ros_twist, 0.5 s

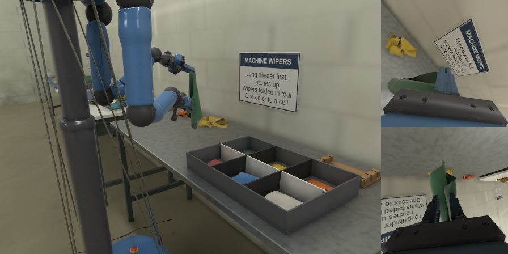R 444 99 197, 71 54 -46, -63 78 -4, 26. L 523 170 375, 90 -11 -41, 23 -68 70, 2. Base. Camera -281 -1105 512, 50 82 -29, 85 -53 -5

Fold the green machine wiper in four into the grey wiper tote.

right_twist: {linear: {x: 0.029, y: 0.021, z: -0.020}, angular: {x: 0.00, y: 0.00, z: 0.00}}
right_gripper: {position: 0.026}
left_twist: {linear: {x: 0.000, y: 0.000, z: 0.000}, angular: {x: 0.00, y: 0.00, z: 0.00}}
left_gripper: {position: 0.000}
cmd_vel: {linear: {x: 0.000, y: 0.000}, angular: {z: 0.000}}
